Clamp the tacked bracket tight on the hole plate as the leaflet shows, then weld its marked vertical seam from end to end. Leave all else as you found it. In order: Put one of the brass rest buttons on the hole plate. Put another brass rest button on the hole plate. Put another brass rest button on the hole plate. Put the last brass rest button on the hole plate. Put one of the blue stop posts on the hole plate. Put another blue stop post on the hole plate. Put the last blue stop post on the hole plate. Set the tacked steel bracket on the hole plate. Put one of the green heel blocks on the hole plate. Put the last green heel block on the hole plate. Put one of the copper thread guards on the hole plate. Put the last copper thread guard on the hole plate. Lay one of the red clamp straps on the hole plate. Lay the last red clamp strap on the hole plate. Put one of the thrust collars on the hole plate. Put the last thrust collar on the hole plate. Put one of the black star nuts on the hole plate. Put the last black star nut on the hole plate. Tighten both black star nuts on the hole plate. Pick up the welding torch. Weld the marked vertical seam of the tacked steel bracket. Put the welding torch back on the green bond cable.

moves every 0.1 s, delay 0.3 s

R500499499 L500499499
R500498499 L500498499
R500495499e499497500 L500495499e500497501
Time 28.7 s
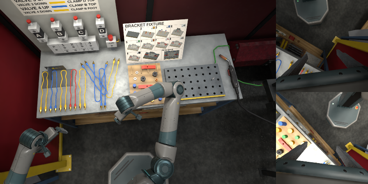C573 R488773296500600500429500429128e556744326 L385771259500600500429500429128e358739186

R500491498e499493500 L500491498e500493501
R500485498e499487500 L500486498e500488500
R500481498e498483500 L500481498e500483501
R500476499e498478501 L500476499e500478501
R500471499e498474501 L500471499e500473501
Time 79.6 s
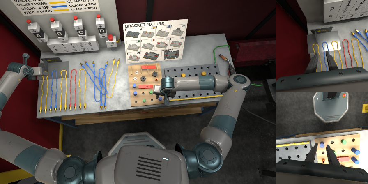C573 R543789327500600500401500517038e626706318 L348775365497595531600500509034e345686262

R501503499
R501500499501500500462
hold
hold
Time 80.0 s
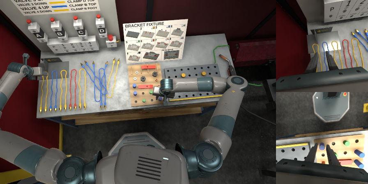C573 R543794327500600500401500517038e626709317 L348775365497595531600500509034e345686262

hold
R501498499
R501489499
R502477500
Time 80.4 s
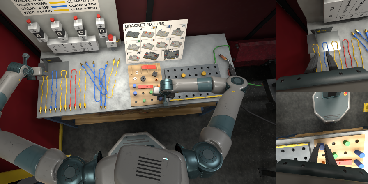C573 R543794327500600500401500517023e626710317 L348775365497595531600500509034e345686262

R504468504e505477505
R508464510e508475503
R516466520e513473499
R525470531
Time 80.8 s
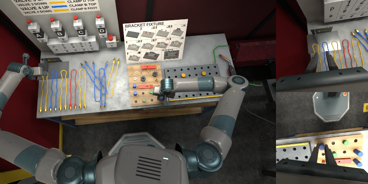C573 R543791327500600500401500517023e626708317 L348775365497595531600500509034e345686262

R533478543
R539485550
R541491554
R542495556
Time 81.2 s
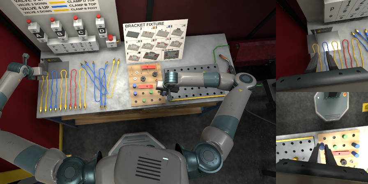C573 R550780336500600500401500517023e631699317 L348775365497595531600500509034e345686262

R541499554
R538502550
R534504544
R529507537
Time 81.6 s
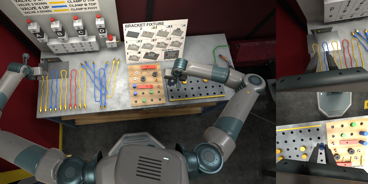C573 R561778351500600500401500517023e635695314 L348775365497595531600500509034e345686262

R522511528
R515514519
R509514510
R504513504
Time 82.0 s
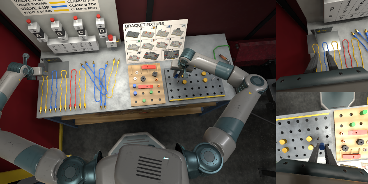C573 R571780365500600500401500517023e637694313 L348775365497595531600500509034e345686262

R502509501
hold
R501502499
hold
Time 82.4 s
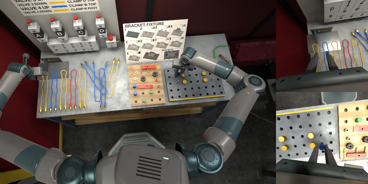C573 R574785368500600500401500517023e636696313 L348775365497595531600500509034e345686262

hold
R500499499
hold
hold
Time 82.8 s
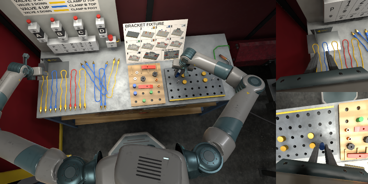C573 R574786368500600500401500517023e636697313 L348775365497595531600500509034e345686262

hold
hold
R500498499
hold
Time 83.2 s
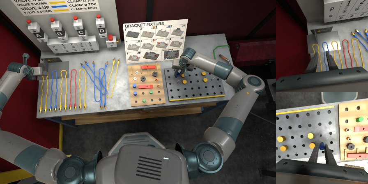C573 R574786369500600500401500517023e636697313 L348775365497595531600500509034e345686262

hold
R500502499
R500506500
R500508500
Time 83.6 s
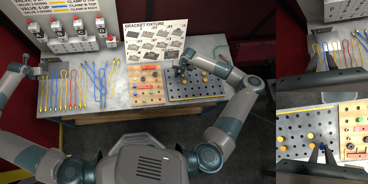C573 R574786369500600500401500517023e636697313 L348775365497595531600500509034e345686262

R500508500
R500505499
hold
hold
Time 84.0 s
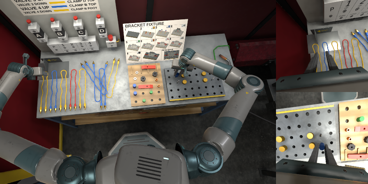C573 R574788369500600500401500517023e635698314 L348775365497595531600500509034e345686262

R501499499500500501500
hold
hold
R500502499
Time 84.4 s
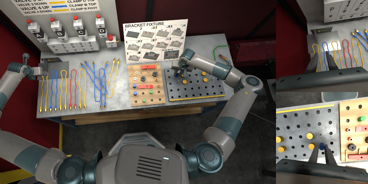C573 R574789369500600500401500517023e635699314 L348775365497595531600500509034e345686262

R500506499
R500508499
R500508499
hold
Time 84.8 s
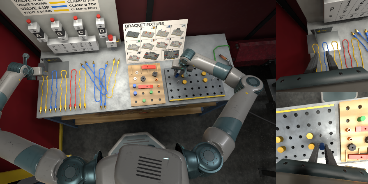C573 R574789369500600500401500517023e635699313 L348775365497595531600500509034e345686262

hold
hold
R500501499500500500514
R500501499500500500510
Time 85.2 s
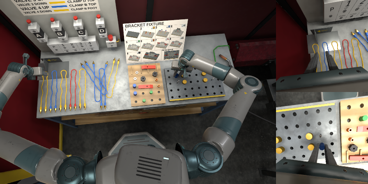C573 R574791369500600500401500517023e635700313 L348775365497595531600500509034e345686262

hold
hold
R501493499
R501481499e501490502
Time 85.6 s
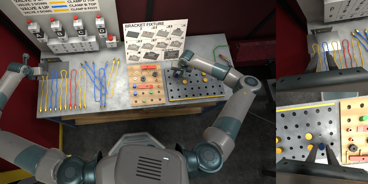C573 R574792369500600500401500517033e634700314 L348775365497595531600500509034e345686262

R498471498e503483502
R492465495e501482504
R481467490
R468473484
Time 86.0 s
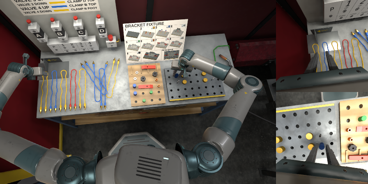C573 R574789369500600500401500517033e635699314 L348775365497595531600500509034e345686262

R454482478500500500503
R443490474
R436495471
R433498469
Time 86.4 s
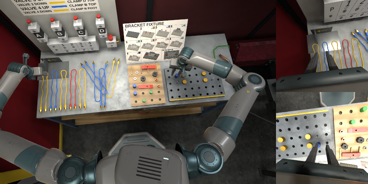C573 R567780366500600500401500517033e635694315 L348775365497595531600500509034e345686262

R432499468
R432499468
R432499468
R432499468499500501503e445509525
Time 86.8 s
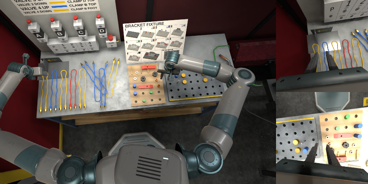C573 R547778357500600501401500517036e626696322 L348775365497595531600500509034e345686262

R432499468
R435499469
R440501471
R448504475
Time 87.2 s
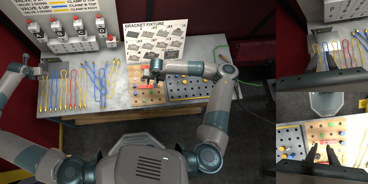C573 R526778348500600500401500517039e610699330 L348775365497595531600500509034e345686262

R459509480
R471515485
R482518490
R491517495
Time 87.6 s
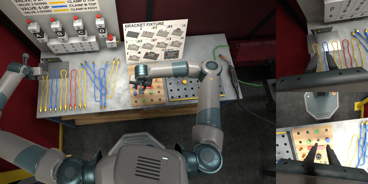C573 R507779340500600500401500517039e593702336 L348775365497595531600500509034e345686262

R497512498
hold
hold
hold
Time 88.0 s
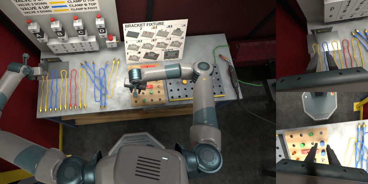C573 R500785337500600500401500517039e585707336 L348775365497595531600500509034e345686262

R501500499
hold
hold
R501509500
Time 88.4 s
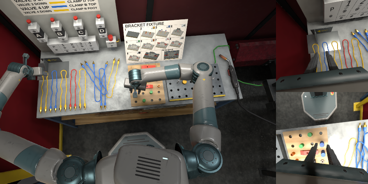C573 R500785337500600500401500517039e585708336 L348775365497595531600500509034e345686262

R500518500
R500524500
R501524499
R501517499
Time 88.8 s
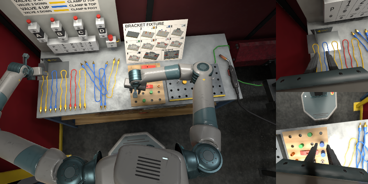C573 R500788337500600500401500517039e585709336 L348775365497595531600500509034e345686262

R501509499501500500500
hold
R501500499501500500461
R501500499500500500500
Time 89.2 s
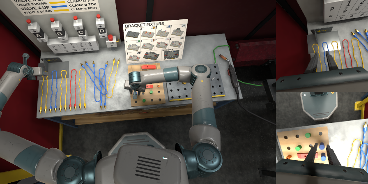C573 R500794337500600500401500517039e584712335 L348775365497595531600500509034e345686262

hold
hold
R501497499
R501487499
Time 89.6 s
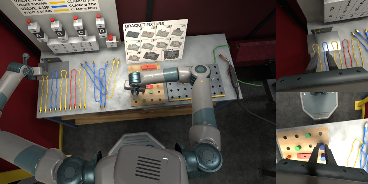C573 R500794337500600500401500517023e584713335 L348775365497595531600500509034e345686262

R503476500
R508466503
R517463508
R532466516
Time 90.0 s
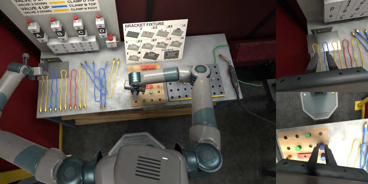C573 R500793337500600500401500517023e584712335 L348775365497595531600500509034e345686262

R546472524
R557479529
R564485533
R567491534
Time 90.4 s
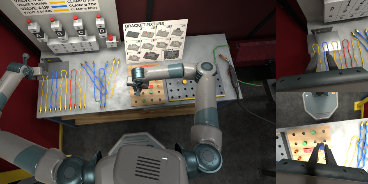C573 R508781341500600500401500517023e593704335 L348775365497595531600500509034e345686262

R568495535
R568497535
R569498536
R569498536
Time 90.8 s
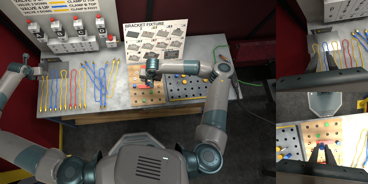C573 R525778350500600500401500517023e606700332 L348775365497595531600500509034e345686262

R569499535
R569499535e531490481
R569500535e528489482
R567501534e522492485
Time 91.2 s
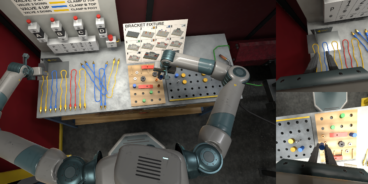C573 R549778363500600499401500517023e623696323 L348775365497595531600500509034e345686262

R564502533
R557504529
R549506525
R538511518
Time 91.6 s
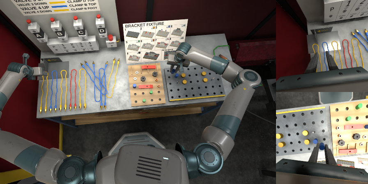C573 R568778373500600499401500517023e630694319 L348775365497595531600500509034e345686262

R527514513
R516515507
R508513504
R504509501
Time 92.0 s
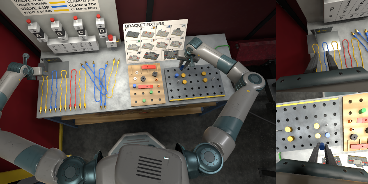C573 R582781381500600499401500517023e634694315 L348775365497595531600500509034e345686262

hold
R501502499
hold
hold
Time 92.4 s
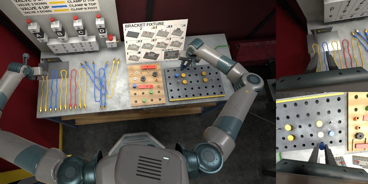C573 R585785382500600500401500517023e634696315 L348775365497595531600500509034e345686262

hold
R500503499
R499506500
R500509500
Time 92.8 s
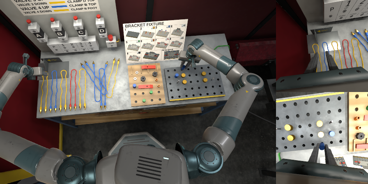C573 R585786382500600500401500517023e634696315 L348775365497595531600500509034e345686262

R500508500
R500505499
R500502499
hold
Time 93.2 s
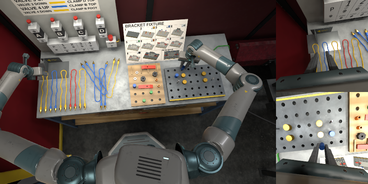C573 R585788382500600500401500517023e633697315 L348775365497595531600500509034e345686262

hold
hold
R500502499
R500505499
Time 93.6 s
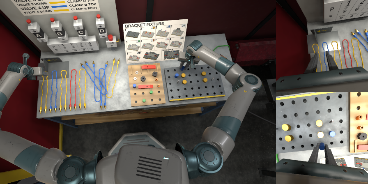C573 R585789382500600500401500517023e633698315 L348775365497595531600500509034e345686262

R500508499
R500508499
hold
hold
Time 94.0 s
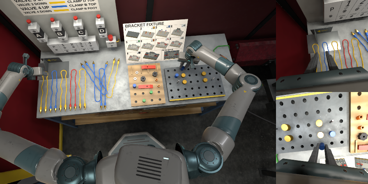C573 R585790382500600500401500517023e633698316 L348775365497595531600500509034e345686262

hold
hold
R501502499500500500515
R501502499500500500510
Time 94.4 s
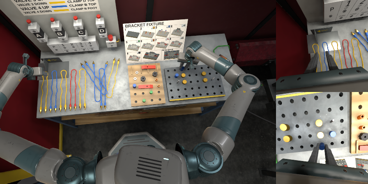C573 R585791382500600500401500517023e632699316 L348775365497595531600500509034e345686262

hold
R501500499
R501492499
R500481499
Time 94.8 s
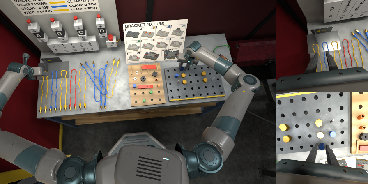C573 R585792382500600500401500517033e632699316 L348775365497595531600500509034e345686262

R497470498
R491465495
R480467491
R467474486
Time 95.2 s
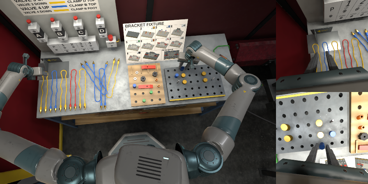C573 R585788382500600500401500517033e633697315 L348775365497595531600500509034e345686262

R454483481500500500503
R442490477e479498517
R435495474
R432498472
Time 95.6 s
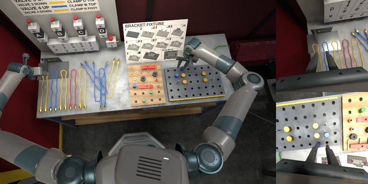C573 R578780380500600500402500517034e633694316 L348775365497595531600500509034e345686262

R430499472
R430499472
R430499472
R430499472
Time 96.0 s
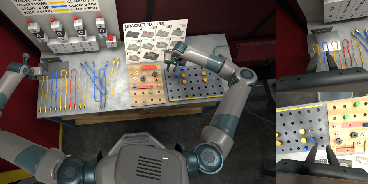C573 R555778371501600501402500517036e624695323 L348775365497595531600500509034e345686262

R430499472500500501503
R430499471
R431499472
R433500473
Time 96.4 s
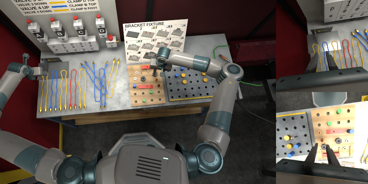C573 R536778364501600501402500517037e614697328 L348775365497595531600500509034e345686262

R439501475
R447504478
R458509482
R470515487
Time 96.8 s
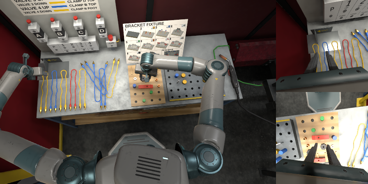C573 R514778356500600500402500517039e598700335 L348775365497595531600500509034e345686262

R482518492
R491517495
R497512498
hold
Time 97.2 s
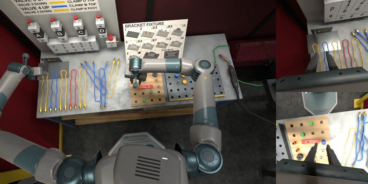C573 R501781351500600500402500517039e585703338 L348775365497595531600500509034e345686262

hold
hold
hold
R501509499
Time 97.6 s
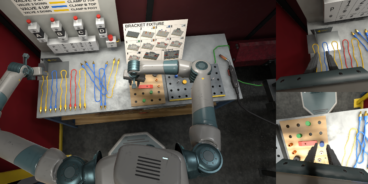C573 R499785350500600500402500517039e582706337 L348775365497595531600500509034e345685262

R501518500
R501525499
R501524500
R501517499500500500500
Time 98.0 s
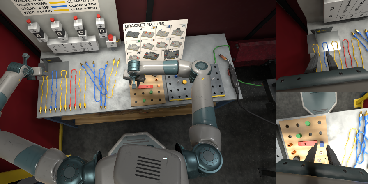C573 R499788350500600500401500517039e582707337 L348775365497595531600500509034e345686262

hold
hold
R501500499500500500461
hold
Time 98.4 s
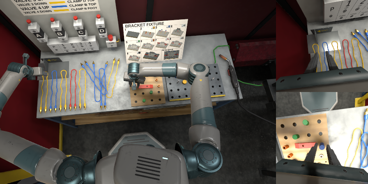C573 R499794351500600500402500517039e582710336 L348775365497595531600500509034e345686262

hold
hold
R501497500
R501487500
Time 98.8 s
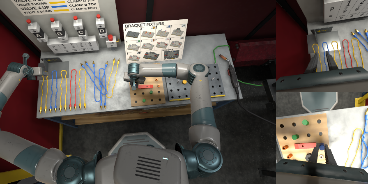C573 R499794350500600500402500517023e581711336 L348775365497595531600500509034e345686262

R502475500
R508464501
R516460503
R531461508
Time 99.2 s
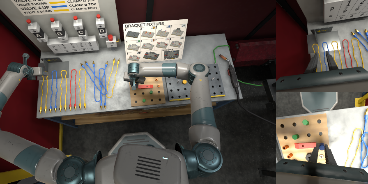C573 R499793351500600500402500517023e581711336 L348775365497595531600500509034e345686262

R545466512
R558474516e550477492
R566481518
R571488519
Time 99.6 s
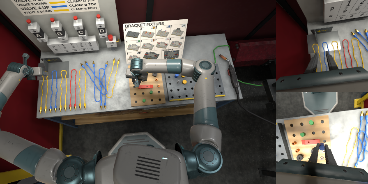C573 R506780353500600500401500517023e590702337 L348775365497595531600500509034e345686262

R573493519
R573496519
R573498520
R573498520
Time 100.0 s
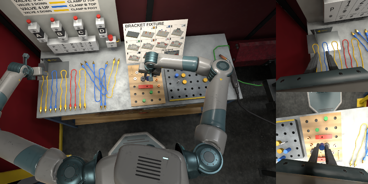C573 R524776358500600500401500517023e603697333 L348775365497595531600500509034e345685262

R574499520
R574499520
R574499520
R574499520
